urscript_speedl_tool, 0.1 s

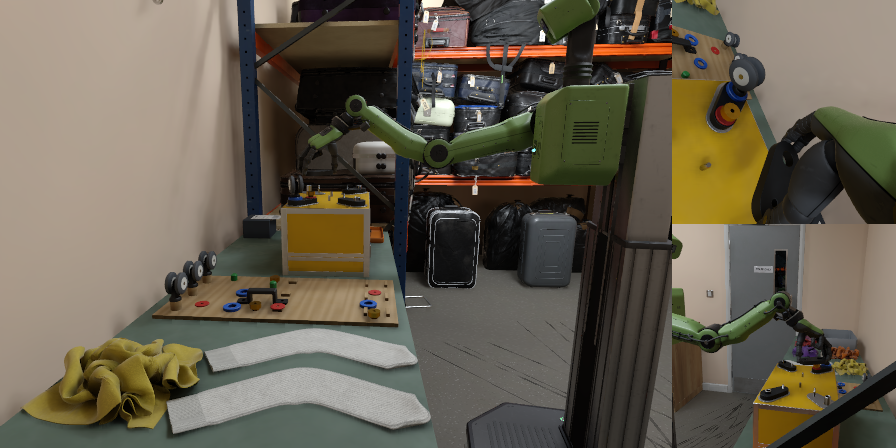R -53 100 1312, -13 95 28, -91 0 -41, 89, tips 15 -4 124, 24 100 125, 6 100 125, -11 43 56. Base. Camera 391, 0 20 98, 100 0 0

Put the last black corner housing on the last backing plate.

speedl(in_tool([-0.049, 0.001, -0.150, 0.02, -0.04, 0.04]), a=5)
rq_move(58)
set_thumb([0.000, 0.000, 0.000])
set_index([0.000, 0.000, 0.000])
set_middle([0.000, 0.000, 0.000])
set_ring([0.000, 0.000, 0.000])
set_base([0.000, 0.000, 0.00])
